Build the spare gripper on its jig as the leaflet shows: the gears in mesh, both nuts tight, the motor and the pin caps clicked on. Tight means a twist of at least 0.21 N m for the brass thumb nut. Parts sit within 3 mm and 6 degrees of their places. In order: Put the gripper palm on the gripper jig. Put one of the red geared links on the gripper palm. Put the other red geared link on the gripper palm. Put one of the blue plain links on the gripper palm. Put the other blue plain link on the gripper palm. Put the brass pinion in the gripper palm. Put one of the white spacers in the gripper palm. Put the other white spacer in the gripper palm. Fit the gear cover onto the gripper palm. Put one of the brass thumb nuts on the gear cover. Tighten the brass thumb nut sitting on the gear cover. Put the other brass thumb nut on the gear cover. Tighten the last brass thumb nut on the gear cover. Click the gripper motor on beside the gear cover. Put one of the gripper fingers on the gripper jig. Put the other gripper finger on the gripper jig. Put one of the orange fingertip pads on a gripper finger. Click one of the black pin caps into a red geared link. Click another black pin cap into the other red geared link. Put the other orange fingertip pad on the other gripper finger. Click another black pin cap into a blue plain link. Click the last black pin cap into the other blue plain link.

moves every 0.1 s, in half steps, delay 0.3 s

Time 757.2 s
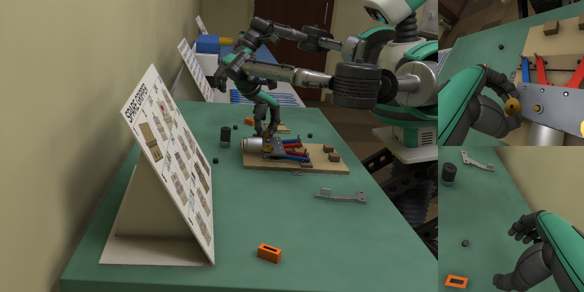C520 R517578610500600500413500450067t515506625i521588626m504588626r488588622l472590609e593544684 L538598548500600499423499436022t515471624i524435625m505433625r490458556l478458551e575545478

Lt499492498i499504499m500505498r500499500
Lt500497499i500501499m499501499r501500500
L500498500t501500500i501499500m499499500
Li501499500m500499500r500501500
Lt500501500i500498500m500498500
Lt500502500i500498500m500498500
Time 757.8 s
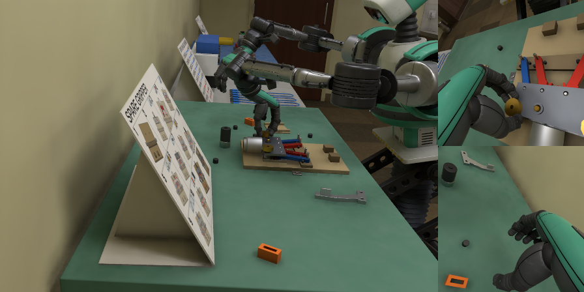C520 R517578609500600500413500450067t515506625i521588626m504588626r488588622l472590609e593544684 L538598548500600499423499436024t515472624i524434625m506432625r491457556l478458551e575545478

Li500498500m500498500
Lm500499500
Lt500502500i500498500r500501502l500501501
Lr500501506l501502505
Lt500502500r500501505l500502504
Li499499500m501500500l501501506
L500500500500490500500r500500502
L502498499500452500500l501500504
L502498499500412500500r500500502l500500502e548492432
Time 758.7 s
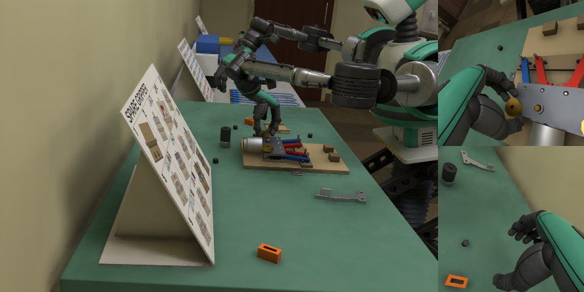C520 R517578610500600500413500450067t515506625i521588626m504588626r488588622l472590609e593544684 L538597549500600499423499436031t515476624i524430625m506429625r490459561l478460554e575545478

L504498498500390500500r500500502
L503498501501388502500e564482430
L503498501503394501500r500500502
L503498503503400501500e551472457
L502498504503406501500
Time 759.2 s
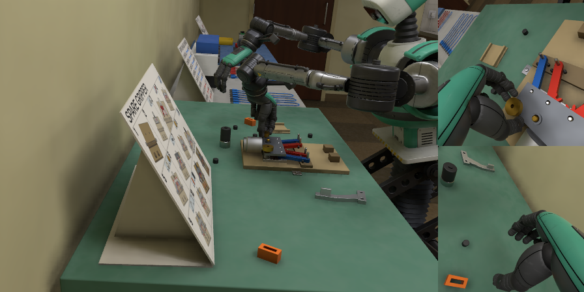C520 R517578609500600500413500450067t515506625i521588626m504588626r488588622l472590609e593544684 L538598548501600498466498406032t515477624i523429625m507429625r490459564l479461559e583544467

L502498504503412501500
L502498504500416500500
L503500501498414501500
L501500502498410501500
L500500500498404501500
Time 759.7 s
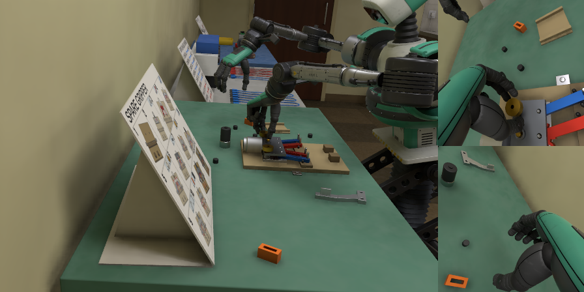C520 R517578610500600500413500450067t515506625i521588626m504588626r488588622l472590609e593544684 L539597549501600500551499414032t515477624i523429625m507429625r490459566l479461559e594538458

L499498503498394501500
L499498503498388501500
L499498503499388503500e430482592
L498500501496388502500
L498498501496386500500e440492601
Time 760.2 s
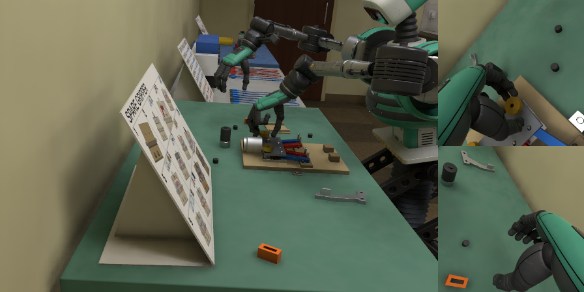C520 R517578609500600500413500450067t515506625i521588626m504588626r488588622l472590609e593544684 L539597549501600500598499481032t515477624i523429625m507429625r490459566l479461559e588534464

L500502500497386499500e454482602
L500500500497388499500e471452603
L500498500497416499500e487450579
L503496501497458499500
hold
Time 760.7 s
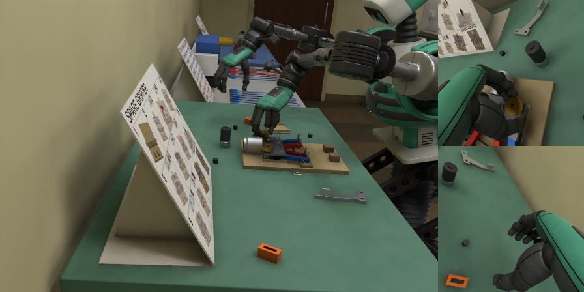C520 R517578610500600500413500450067t515506625i521588626m504588626r488588622l472590609e593544684 L538597550499600501567500574032t515477624i523429625m507429625r490459566l479461559e573530487

hold
hold
L500500500
Lt500497500i500503500m500503500
L499500498t500491500i500508500m500509500e503492503
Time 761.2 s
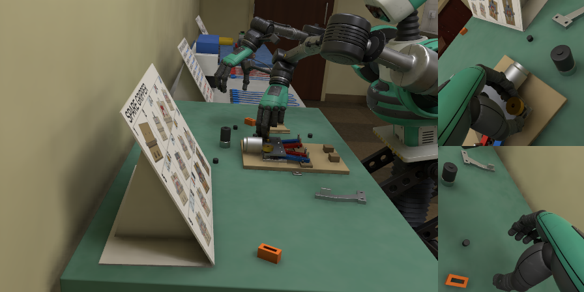C520 R517578609500600500413500450067t515506625i521588626m504588626r488588622l472590609e594543684 L538597550499600500535500594032t515477624i523429625m507429625r490459566l479461559e571524497

L497500499t500499500i500501500m500501500e504484509
L498500501t501494499i500501500m500502499r500500499l500500499e504486505
L498500501501510502500t502486496i499504498m499505497r500500497l500500497e507482501
L500500500500548500500t502480493i499509497m499509496
L502498499500588500500t502482494r499500497l501499497
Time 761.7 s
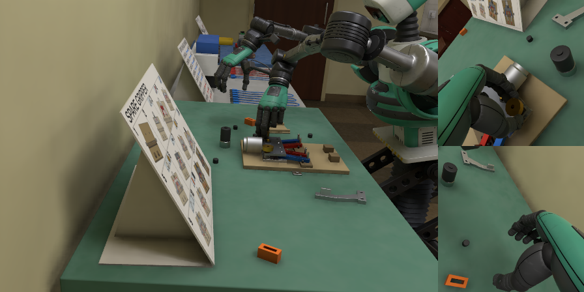C520 R517578609500600500413500450067t515506625i521588626m504588626r488588622l472590609e593544684 L538597549500600499535501594025t515474625i524434625m507433626r490459566l479461559e572522498

L501500497500608500500t500488497i500506499m500507498r499500497l501499498
L501498497500612500500t500486496m500508498l501499498
L501498497500614500500t500483495i499507498m500509497r500499497l500500498
L502498499502614499500t500480494i499508498m500509497l500500498e561520397
L504498498502612499500r500499497l500500498
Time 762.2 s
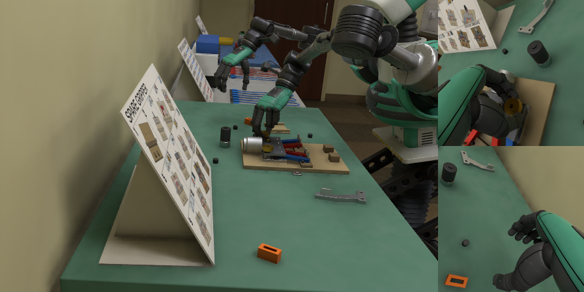C520 R517578610500600500413500450067t515506625i521588626m504588626r488588622l472590609e593544684 L538598550500600500577500563022t516471624i524434625m506433624r490459561l479460555e576519488

L503498497503610501500l500499498e563524422
L501500497503600501500t499482494r500499498
L501500497503588501500
L499498498502580499500
L497498499502578499500e504536483
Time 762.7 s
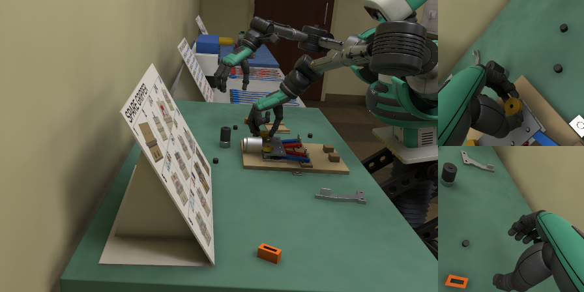C520 R517578609500600500413500450067t515506625i521588626m504588626r488588622l472590609e593544684 L539598549501600499595499468022t516470624i524434625m506433625r490458558l478459552e591524465

L497498499502578499500e493562488
L499498498502582499500e481574497
L499498498502592499500
L499498498501600497500
L497498499501606497500
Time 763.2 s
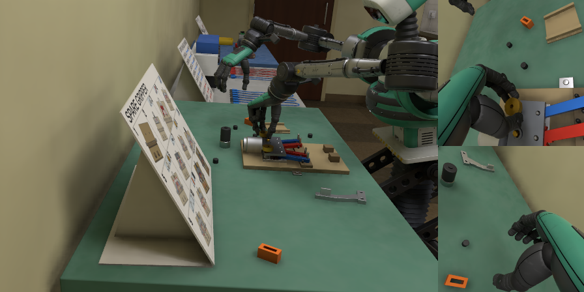C520 R517578609500600500413500450067t515506625i521588626m504588626r488588622l472590609e593544684 L539598549500600499547499412022t516471624i524434625m506433625r490458557l478459552e594533459

L498498501501612497500
L498498501502614499500e434514580
L498498501499600498500
L501498502499558498500
L501498502499520498500
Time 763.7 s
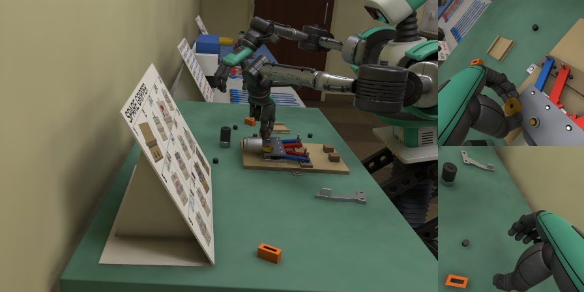C520 R517578610500600500413500450067t515506625i521588626m504588626r488588622l472590609e594544684 L538598548500600499460499408022t516471624i524434625m506433625r490458557l478459552e582544468

hold
Lt498486496i498507498m500508497r500499499l500499499
Lt498492498i499504499m500505499l500500499
Lt500498500i500501500m500501500r499500500l500501500
Lt501500500i501499500m500499500r500501501l500501501
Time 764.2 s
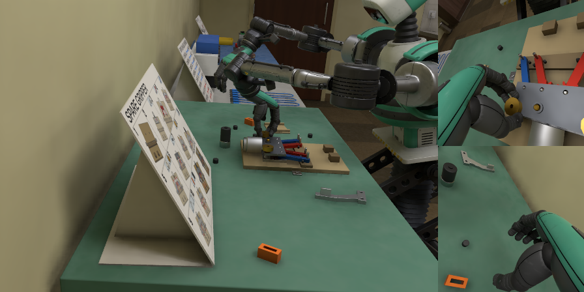C520 R517578609500600500413500450067t515506625i521588626m504588626r488588622l472590609e593544684 L538598548500600500423500436022t516471624i524434625m506433625r490458557l478459552e575546478

L500498500t500501500i500498500m500499500
Li500498500m500498500
Lt500502500i500497500m500497500
Li500498500
Lm500499500
Lt500502500r500500502l501501502
Lr500501504l501501504
L502500499500486500500t499502500l501501503
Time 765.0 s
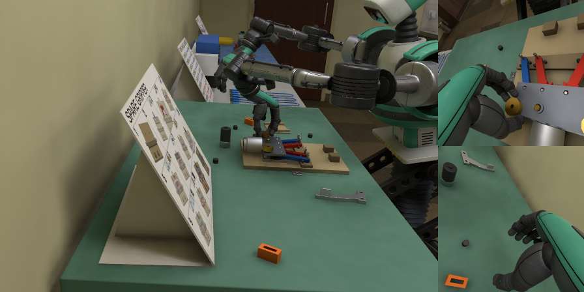C520 R517578610500600500413500450067t515506625i521588626m504588626r488588622l472590609e593544684 L538598549501600499423500436030t516474624i524430625m506429625r490458557l478459552e575545479

L502500499500446500500i500499500r500503504l501502503
L502498499501408502500r500502503l501502503e551490429
L502498499501390502500r500501503
L502496499501390502500
L503498501502394499500r500500502l500499501e557480446
L502498504503400501500r500499502
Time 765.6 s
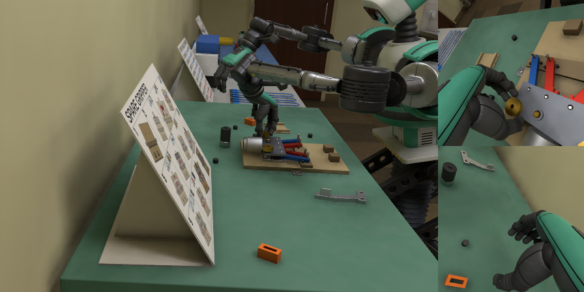C520 R517578610500600500413500450067t515506625i521588626m504588626r488588622l472590609e593544684 L538598549501600499450499414032t515477624i524429625m506429625r490461563l479462557e580545471

L502498504503406501500l500499501
L502498504503412501500e524470486
L501500502500416500500l500500501
L501500502498414501500
L501500502498410501500
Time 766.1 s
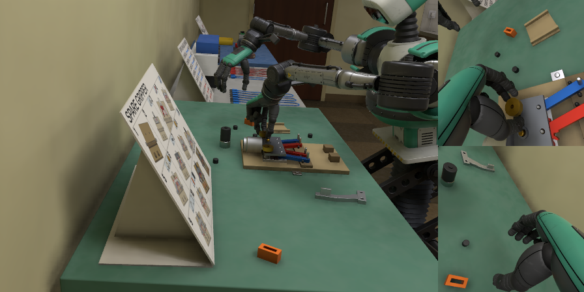C520 R517578610500600500413500450067t515506625i521588626m504588626r488588622l472590609e593544684 L538598549501600500539499408032t515477624i524429625m506429625r490460566l479461559e593540458

L501498502498402501500
L501498502498394501500
L498498501499388503500
L496498502499388503500e431482589
L498500501496386502500
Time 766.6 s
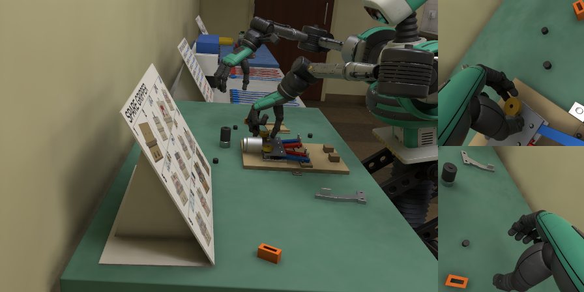C520 R517578609500600500413500450067t515506625i521588626m504588626r488588622l472590609e593544684 L539598549501600500593499465032t515477624i524429625m506429625r490460566l479461560e591534461

L499500503496386500500e440494601
L501500502497388499500e457470605
L500500500497390499500e475440606
Re503494501 L500498500497418499500e491448577
L500494500497462499500
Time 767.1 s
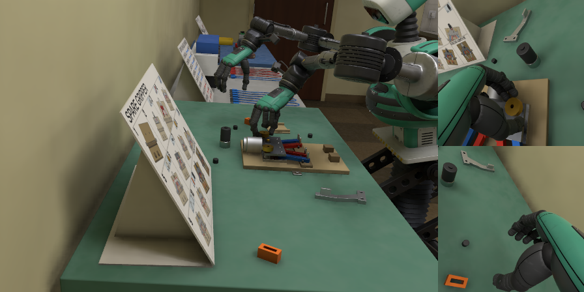C520 R517578610500600500413500450067t515506625i521588626m504588626r488588622l472590609e593544684 L538598550499600501580500561032t515477624i524429625m506429625r490460566l479461560e574532483

hold
hold
L502500499502500499500t500499500i500501500m500501500
L502500499t500493500i500506500m500507500
Lt500492500i500509500m500508500
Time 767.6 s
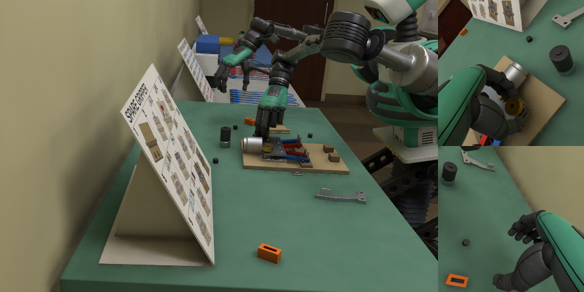C520 R517578610500600500413500450067t515506625i521588626m504588626r488588622l472590609e594543684 L538597550499600499535501594032t515477624i524429625m506429625r490460566l479461560e571523498

L500500500500508500500t500494499i499503500m500503499r500500499
L500500500500544500500t501487496i499504498m500505497r500500497l500499498
L502500499500586500500t502479493i498507497m500509495l501500497e526480448
L502498499500608500500t501483495i499507498m500508497r500500497l501499497
L502498499500612500500t501482494i499508498m500509497r500500497l501499497
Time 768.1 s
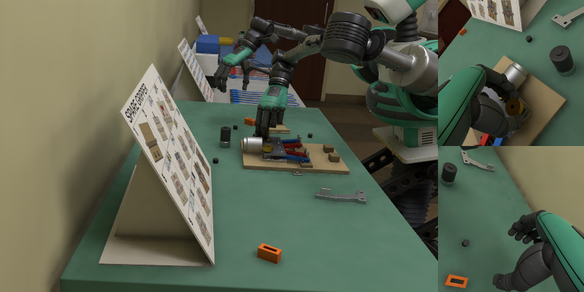C520 R517578610500600500413500450067t515506625i521588626m504588626r488588622l472590609e594543684 L538598549499600500537500593024t515473625i524434626m506433626r490460566l479461560e572523497

L501498497500612500500t500482494r500500497e552506402
L501498497500612500500r500500497l500500498
L501498497500612500500r500500497l500500498e564522408
L501498497502610499500
L501498497502600499500r500499498l500499498e550520442
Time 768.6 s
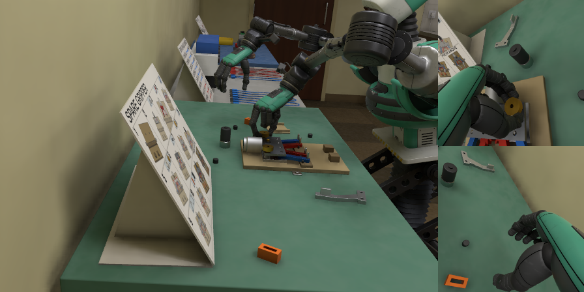C520 R517578609500600500413500450067t515506625i521588626m504588626r488588622l472590609e594543684 L538598550500600500596500529022t516471624i524434625m506434625r490460561l479460555e581521478

L501498497503588501500
L501498497503582501500
L499498498502578499500r499499499l500499499
Re500500500 L497498499502578499500e494550490
L497498499502582499500e484570494
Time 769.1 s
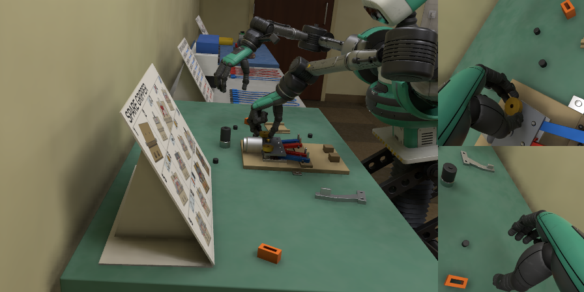C520 R517578609500600500413500450067t515506625i521588626m504588626r488588622l472590609e594543684 L539598549501600499581499441022t516471624i524434625m506433625r491459558l479459552e594526461

L499498498502590499500t499482494r500499499l500500499e470570510
L499498498501598497500
L497498499501606497500
L497498499501612497500e436520566
L497498499499614498500
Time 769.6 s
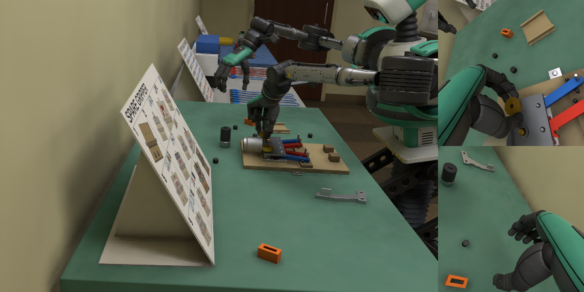C520 R517578609500600500413500450067t515506625i521588626m504588626r488588622l472590609e594543684 L539598549499600499519499402022t516471624i524434625m506433625r490458557l478458551e591539460

L498496501499602498500
L500496500499564498500e467498551
hold
hold
Lt499489497i499505498m500507497r500499499
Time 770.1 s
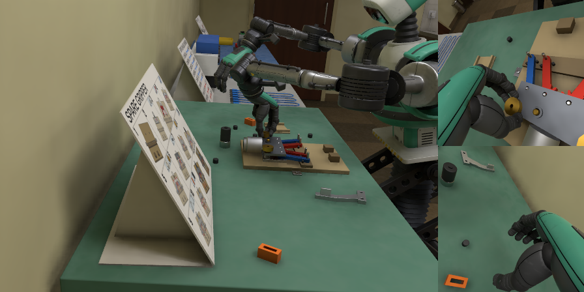C520 R517578610500600500413500450067t515506625i521588626m504588626r488588622l472590609e594543684 L538598548499600499430499428022t515470624i524434625m506433625r490458556l478458551e577545476

hold
Lr500499500
hold
hold
Lt500492498i500504499m500505498
L501494502t500498500i500501500m500502500
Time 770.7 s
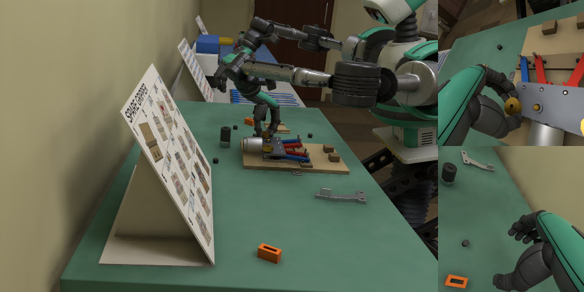C520 R517578610500600500413500450067t515506625i521588626m504588626r488588622l472590609e594543684 L538598548500600499423499436023t514471624i524434625m506433625r490457556l478458551e575544478

Lt500501500i500499500m500499500
Lt500501500i500498500m500499500
L502498499t500501500i500498500m500498500
Lt500501500i500498500m500498500
Li499500500
L500500500i500501500
hold
Lt500502500r500501501l500501501
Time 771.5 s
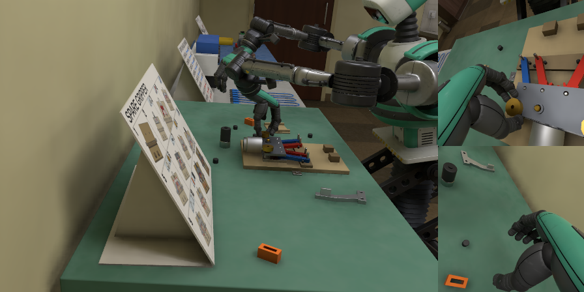C520 R517578609500600500413500450067t515506625i521588626m504588626r488588622l472590609e594543684 L538597548500600499423499436029t515474624i524431625m506430625r490457556l478458551e575544478

L500500500500490500500i500499500r500502504l500501503
L502500499500450500500t500502500i500498500r500503506l501502506
L502500499500412500500r500501504l500500504
L504498498503392501500t500501500i500499501l500500502e563488422
L504496498503388501500r500500502l500500502
L503496501503392501500
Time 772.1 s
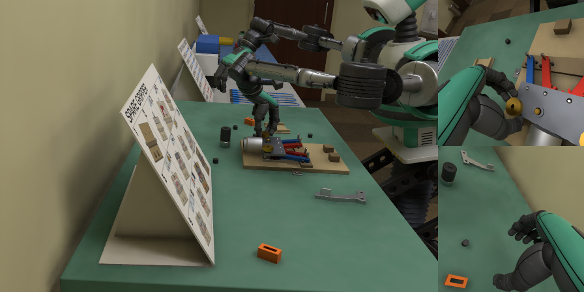C520 R517578610500600500413500450067t515506625i521588626m504588626r488588622l472590609e594543684 L538598549500600498440499420031t514476624i524431625m506429625r490459561l478460555e577544475

L502498504502400499500r500500502e548470460
L502498506503406501500r500500502l500500502
L502498504501412502500r500500502
L503498503501416502500
L503500501500414500500r500500502l501501501e496494506
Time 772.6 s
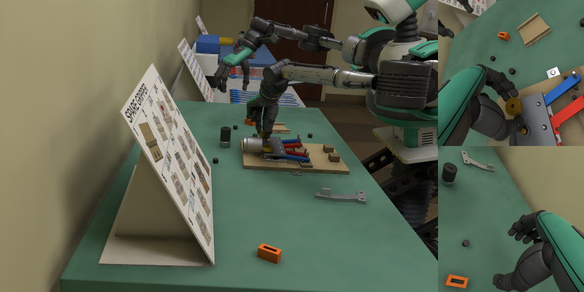C520 R517578609500600500413500450067t515506625i521588626m504588626r488588622l472590609e594543684 L538598549501600499530499405032t514477624i524430626m506429625r490459563l478460558e591540459

L501500502498410501500
L499500503498404501500
L499496503498396501500e447476555
L501498502498388501500
L498498501496386502500e429480590
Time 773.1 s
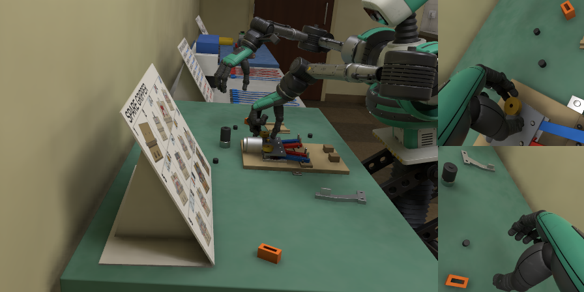C520 R517578609500600500413500450067t515506625i521588626m504588626r488588622l472590609e593544684 L539598549501600500589499455032t514477624i524430626m506429625r490459566l479461560e593536459

L498498501496386502500e433486599
L498500501498388501500
L501500502497388499500e455480601
L503504501497388497500e470452604
L500498500496414500500e489448583
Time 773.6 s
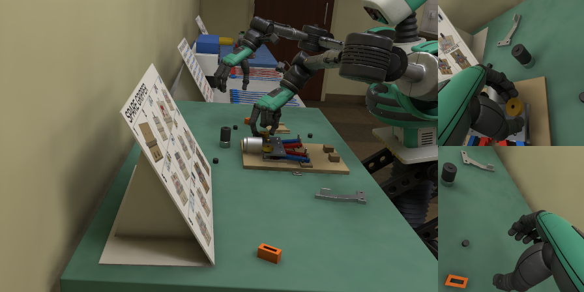C520 R517578610500600500413500450067t515506625i521588626m504588626r488588622l472590609e593543684 L538597549500600501586500551032t514477624i524430626m506429625r490459566l479461560e578531478

L500496500498458501500
hold
hold
hold
hold
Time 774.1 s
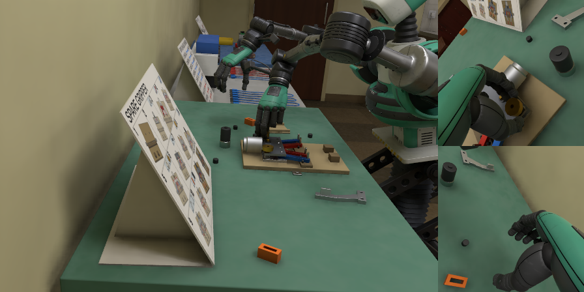C520 R517578610500600500413500450067t515506625i521588626m504588626r488588622l472590609e593543684 L538597550499600500534501594032t514477624i524430626m506429625r490459566l479461560e571523497

hold
L501502502
hold
hold
hold
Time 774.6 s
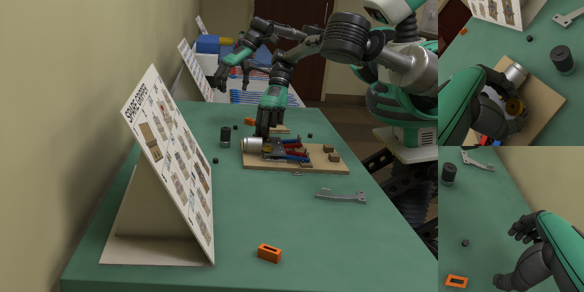C520 R517578610500600500413500450067t515506625i521588626m504588626r488588622l472590609e594543684 L538597550499600500535500594032t514477624i524430626m506429625r490459566l479461560e571523497

L499498498t501497500i500505500m500503500
Lt501491500i500506500m500509500
Lt500490500i500507500m500510500
L502500499500506500500t500501500i500502500m500501500
L502500499500544500500t501493497i499505498m500503497r500500499l500500499
L503500501500586500500t501484495i498509497m500507496r500500497l500500497e524484444
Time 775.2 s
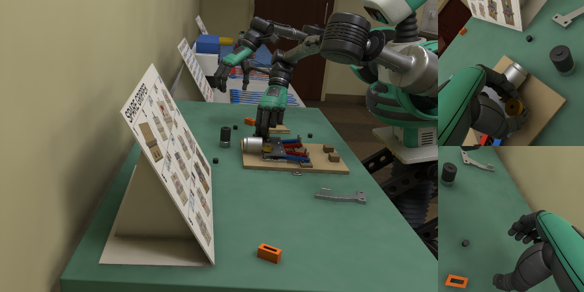C520 R517578609500600500413500450067t515506625i521588626m504588626r488588622l472590609e594543684 L538598549499600500535500594024t515473625i524434626m506433626r490459566l479461560e571524497

L502500499500608500500t501479493i498511496m500510496l501500497
L504498498500612500500r500500497e545490412
L504498498500614500500t500480494i499511497r500500497l501499497
L504498498500614500500e561514401
L503498497500614500500r500500497l500500498
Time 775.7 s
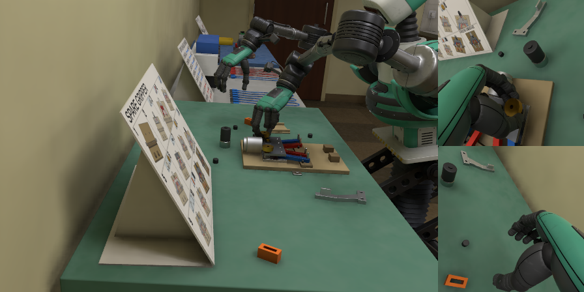C520 R517578610500600500413500450067t515506625i521588626m504588626r488588622l472590609e594543684 L538598550500600500582500557022t516472624i524436625m506434625r490459564l479461557e575522488

L503498497503610501500m499510496r500500497l500500498e563526422
L501498497503600501500
L501498497502588499500r499499497l500499498
L500498496502582499500
L498498496503578501500
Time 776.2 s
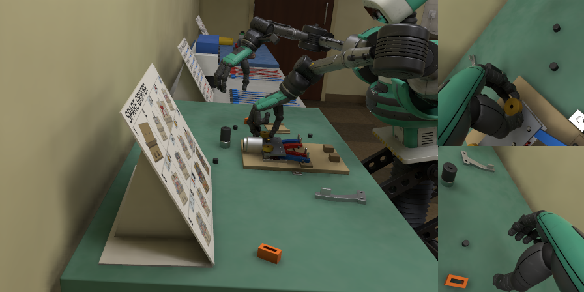C520 R517578609500600500413500450067t515506625i521588626m504588626r488588622l472590609e594543684 L539598550500600499592499461021t516471624i525436626m506434625r491460559l479460553e590525465

Re500502500 L499498498503578501500t499481494r500499499l500499499e495546489
L497498499502582499500e481570497
L497498497502590499500
L497498497502598499500r500499499
L497498497500606500500
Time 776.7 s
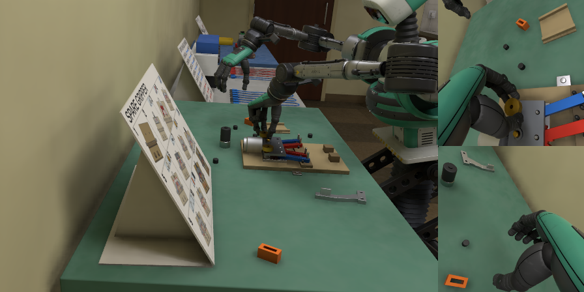C520 R517578610500600500413500450067t515506625i521588626m504588626r488588622l472590609e594543684 L539598549500600499542499409021t516471624i524436625m505434625r490458557l478459552e594532459

L497498499499612498500
L497498499499614498500e434514580
L498498501501604497500
L498496501501564497500
hold
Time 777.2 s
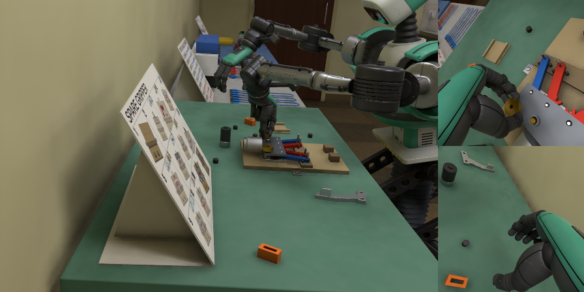C520 R517578609500600500413500450067t515506625i521588626m504588626r488588622l472590609e593544684 L539598548500600499453499412021t515471624i524436625m505434625r490457556l478459551e583544467

hold
Lt499485495i498508497m501509497
Lt499493498i499504499m500504499
Lt501500500i501500500m499500500
Lt500501500i500499500m499499500
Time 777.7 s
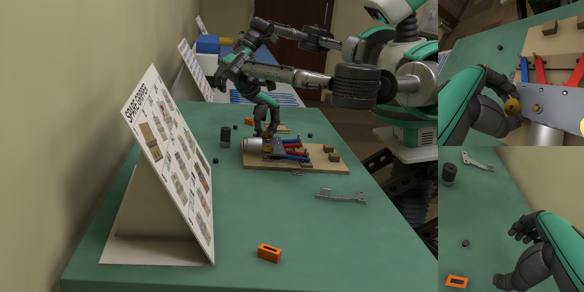C520 R517578609500600500413500450067t515506625i521588626m504588626r488588622l472590609e593543684 L538598548500600500423500436021t515471624i524436625m505434625r490457556l478459551e575545478

Lt500501500i500499500m500498500
Lt500501500i499498500
Lt500503500i500497500m500497500
Lt500503500i500497500
Li500497500m500499500r500500501
L502500499i499497500r500502503l501502503
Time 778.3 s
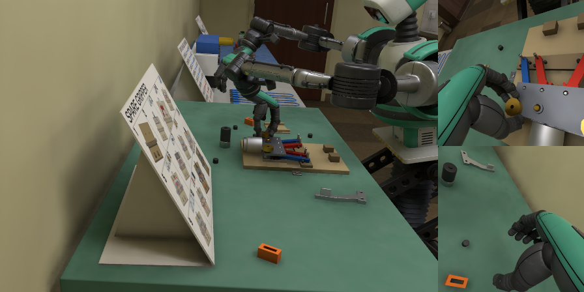C520 R517578609500600500413500450067t515506625i521588626m504588626r488588622l472590609e594543684 L538598548501600500423500436027t516474624i525433626m505431626r490457556l478459551e575545478

Lm501500500r500502506l500502505
Lr500501504
Lr500500502
L500500500500472500500r500500502l500500502
L502500499500430500500i500501500e536492446
L504498498501398502500r500500502l501500502
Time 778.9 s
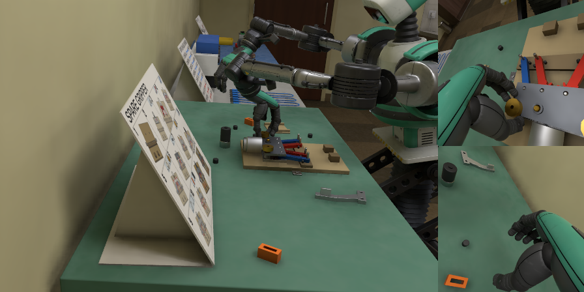C520 R517578609500600500413500450067t515506625i521588626m504588626r488588622l472590609e594543684 L538598548501600500423500436032t515476624i524429626m506429626r490459561l478461555e575545478

L504496498501388502500r500500502l501500502
L503496501500390500500r500500502e563478437
L502498504502396499500r500500502
L502498504503402501500l500500501
L502498504503410501500
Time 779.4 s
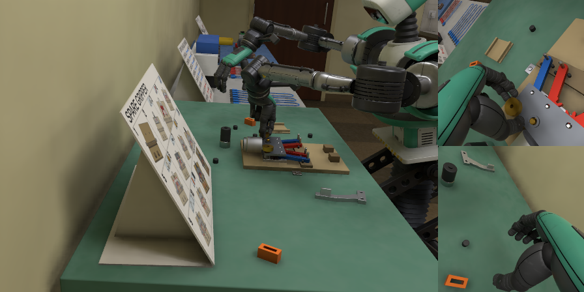C520 R517578609500600500413500450067t515506625i521588626m504588626r488588622l472590609e593544684 L539598548500600499476499403032t516476624i524430626m506429626r490459564l479461558e585544465

L502498504501416502500e517466493
L502500504498416501500e503478501
L501500502498412501500
L501500502498406501500
L500498500499398503500
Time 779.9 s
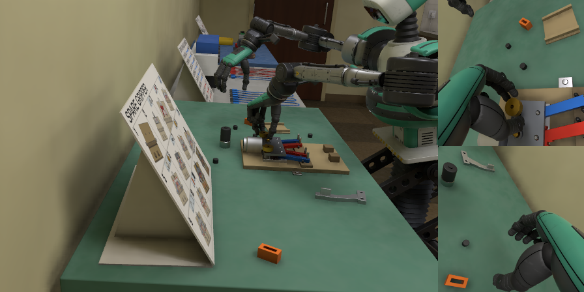C520 R517578609500600500413500450067t515506625i521588626m504588626r488588622l472590609e594543684 L539598549501600500558499418032t516476624i524430626m506429626r490459566l479461560e594537458

L499498503499392503500e439476567
L499498503499388503500
L498498501496388502500e431480598
L498500501496388500500
L498498501497386499500e447494600
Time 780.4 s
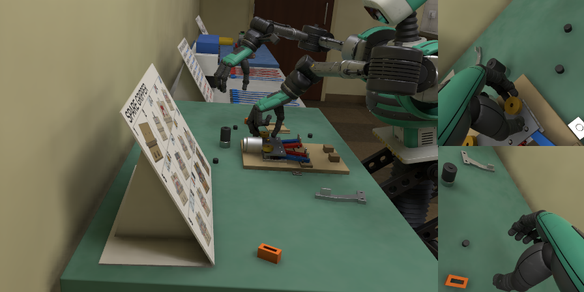C520 R517578609500600500413500450067t515506625i521588626m504588626r488588622l472590609e593543684 L539598549501600501600499492032t516476624i524430626m506429626r490459566l479461560e586533466

L501500502497386499500e463468602
L500498500496398500500e479448595
L500496500496436500500e491462562
hold
hold
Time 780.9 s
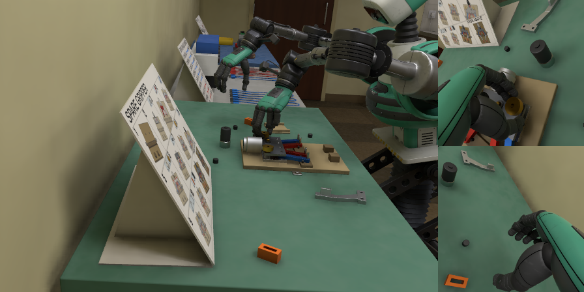C520 R517578609500600500413500450067t515506625i521588626m504588626r488588622l472590609e593544684 L538598550500600501559500581032t516476624i524430626m506429626r490459566l479461560e572529490

hold
L500500500500500500500
Li500502500m500501500
L500498500t499495501i500506500m500507500
L497500499503500501500t499490501i500506500m500511500
